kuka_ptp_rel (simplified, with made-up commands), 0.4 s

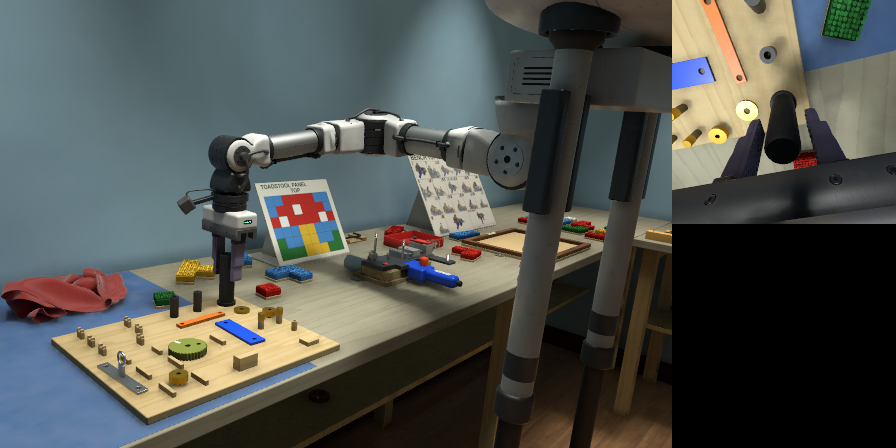R joints 4 93 -97 97 -88 82 -2, 623 366 78, 0 0 -100, 100 7 0, 44. Torso joints 612. Base. Camera -254 925 397, 71 -68 -20, -68 -73 7

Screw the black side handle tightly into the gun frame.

GRIP(0.2)
